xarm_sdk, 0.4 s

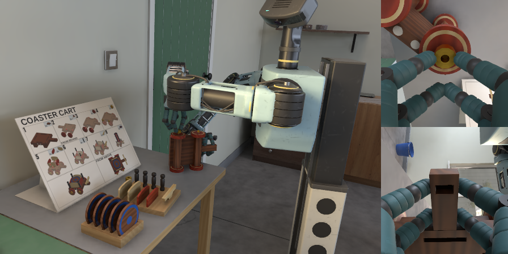R 308 -192 76, -51 86 0, 1 0 100, 19, tips 18 -18 130, 19 18 130, -19 18 130, -19 -17 130. L 435 -104 174, -1 0 -100, 29 96 0, 16, tips 18 17 130, 19 -16 130, -19 -6 127, -19 5 127. Base. Camera 157 1051 533, 17 -94 -28, -98 -20 5
right.set_servo_cartesian([307.7, -191.6, 76.4, 89.8, -0.3, -149.6])
right.set_gripper_position(145)
right.move_thumb(18.3, -17.6, 129.6)
right.move_index(18.6, 17.6, 130.1)
right.move_middle(-18.6, 17.7, 130.0)
right.move_ring(-18.6, -17.5, 130.1)
left.set_servo_cartesian([434.9, -103.7, 173.5, -179.9, -0.3, 163.2])
left.set_gripper_position(123)
left.move_thumb(18.2, 16.6, 130.4)
left.move_index(18.6, -15.8, 130.5)
left.move_middle(-18.6, -5.7, 127.0)
left.move_ring(-18.6, 5.3, 127.2)
base.move(0.0, 0.0, 0.0)

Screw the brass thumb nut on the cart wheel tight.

right.set_servo_cartesian([307.8, -191.8, 76.6, 89.8, -0.3, -149.6])
right.set_gripper_position(30)
right.move_thumb(18.3, 6.6, 117.6)
right.move_index(18.6, -20.9, 104.9)
right.move_middle(-18.6, -21.2, 104.1)
right.move_ring(-18.6, 20.9, 104.9)
left.set_servo_cartesian([422.3, -116.2, 172.7, -179.9, 0.0, 106.4])
left.set_gripper_position(9)
left.move_thumb(18.2, 1.0, 124.5)
left.move_index(18.6, 7.9, 119.6)
left.move_middle(-18.6, 7.4, 120.2)
left.move_ring(-18.6, -7.8, 120.3)
base.move(-0.1, 0.0, 0.0)
